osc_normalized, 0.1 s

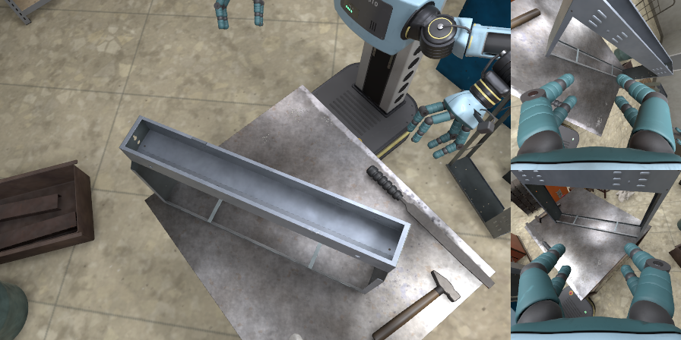R 489 -96 442, 47 61 -64, 71 -69 -14, 82, tips 19 -50 133, 19 48 134, -19 48 134, -19 -48 134. L 375 446 419, 75 -13 -64, 42 -66 62, 57, tips 19 35 131, 19 -38 131, -19 -38 131, -19 38 131. Camera 862 590 1276, -16 -36 -92, -79 61 -10

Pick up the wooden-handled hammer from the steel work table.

[0.056, 0.010, -0.014, -0.033, -0.062, 0.020, -0.67, 0.000, -0.021, -0.009, 0.000, 0.030, -0.013, 0.000, 0.030, -0.013, 0.000, -0.030, -0.013, 0.024, 0.058, -0.062, -0.077, 0.018, 0.096, 0.15, 0.000, -0.022, 0.000, 0.000, -0.018, 0.000, 0.000, -0.018, 0.000, 0.000, 0.018, 0.000]
